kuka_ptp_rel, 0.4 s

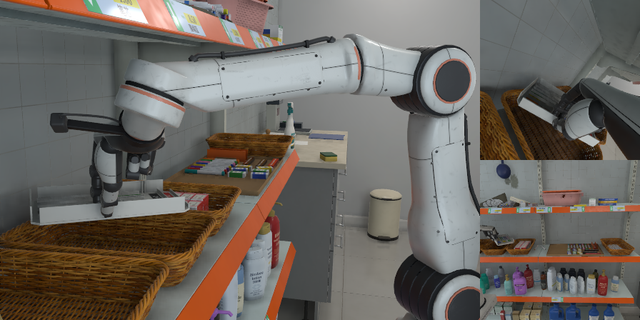R joints -29 3 95 -84 92 70, 624 85 123, 25 -21 -94, 54 -78 32, 0, tips 22 57 176, 34 75 178, 13 76 178, -14 61 79, -31 60 72. Torso joints 404. Base. Camera 223 804 357, 22 -96 -19, -97 -23 1

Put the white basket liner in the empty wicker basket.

PTP_REL {A1 -1.97, A2 10.43, A3 -12.66, A4 -7.74, A5 18.95, A6 -2.54}
SET_thumb({thumb_x 1.6, thumb_y 0.3, thumb_z 0.0})
SET_middle({middle_x -0.5, middle_y -0.6, middle_z -1.3})
